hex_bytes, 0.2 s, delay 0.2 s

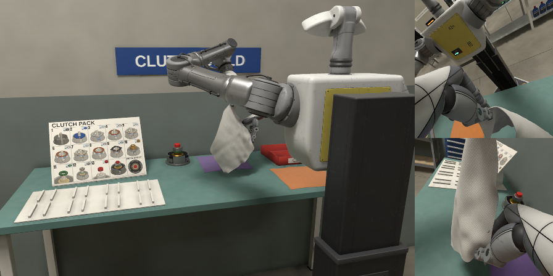R 204 395 1498, 0 93 -36, -98 6 18, 0, tips 17 39 135, 25 53 135, 8 55 137, -11 46 60. L 111 208 1443, 0 100 0, -55 0 83, 0, tips 17 -43 135, 18 -55 135, 7 -49 68, -11 -46 60. Base. Camera 564, 0 25 97, 100 0 0

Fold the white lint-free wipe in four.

7E97CD77C7BA7AB939FFF80080080080080080080080080080080080086B85A834800800800FFF800800800800800800800800800800800800800800800
